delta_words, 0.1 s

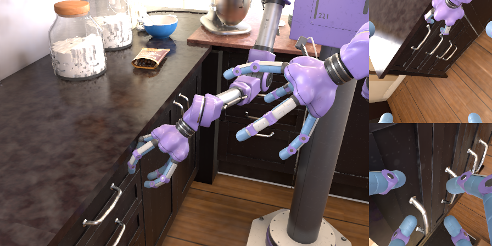R -127 735 952, -68 72 -17, 48 25 -84, 85, tips 0 -60 177, 44 0 179, 0 44 179, -44 0 179. L 168 417 753, -69 67 27, 42 7 90, 195, tips 0 110 179, 110 0 179, 0 -110 179, -110 0 179. Camera 1555, 0 51 86, 100 0 0

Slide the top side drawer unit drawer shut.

R right 25 up 12 near 3 tipnear 1 cw 1 tipright 7 close 7t500512502i500500500m500500500r500500500 L right 0 tipaway 0
